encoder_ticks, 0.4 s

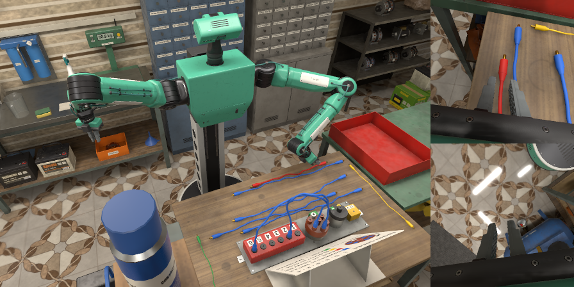R joints 136 45 78 126 75 55 40, -38 -618 240, 1 0 -100, 50 87 0, 17. L joints 74 61 -122 124 42 -102 -15, 369 441 48, 2 70 -71, 100 -3 0, 22. Torso joints 702. Base. Camera 1209 -430 1128, -72 26 -65, 36 93 -3
3596,2558,2932,3485,2905,2672,2503,17,2894,2745,665,3458,2529,883,1882,22,702,0,0,2048

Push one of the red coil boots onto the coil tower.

3595,2558,2932,3485,2905,2672,2504,17,2890,2782,657,3429,2503,925,1845,22,702,0,0,2048
